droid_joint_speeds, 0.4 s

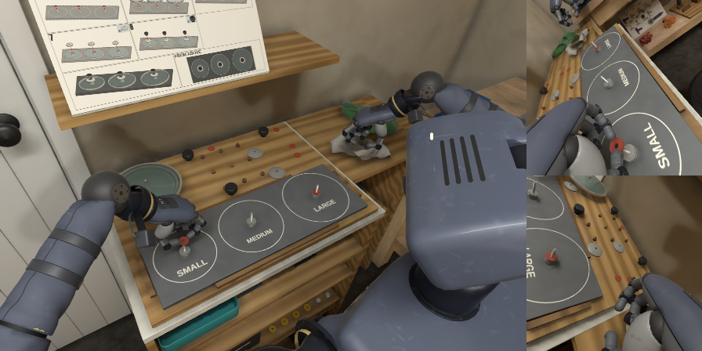R joints 86 85 -68 115 102 -70 -8, 455 -337 121, 0 0 -100, 78 63 0, 15, tips 17 25 107, 17 68 108, 7 43 74, -10 40 66, -22 39 59. L joints 79 62 -68 112 113 -74 -39, 444 192 75, 0 0 -100, -6 100 0, 7, tips 18 -31 107, 18 -62 108, 7 -44 63, -10 -43 56, -22 -41 51. Torso joints 523. Base. Camera 11 306 671, 59 -43 -68, -54 -84 5

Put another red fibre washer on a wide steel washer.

[0.00, 0.00, 0.00, 0.00, 0.00, 0.00, 0.00, 0.84, 0.000, 0.000, 0.000, 0.000, 0.000, 0.000, 0.000, 0.000, 0.000, 0.000, 0.000, 0.000, 0.000, 0.000, 0.000, -0.03, 0.01, -0.01, -0.01, -0.01, 0.02, -0.04, 1.00, 0.000, 0.000, 0.000, 0.000, 0.000, 0.000, 0.000, 0.000, 0.000, 0.000, 0.000, 0.000, 0.000, 0.000, 0.000, 0.000, 0.000, 0.000, 0.000]
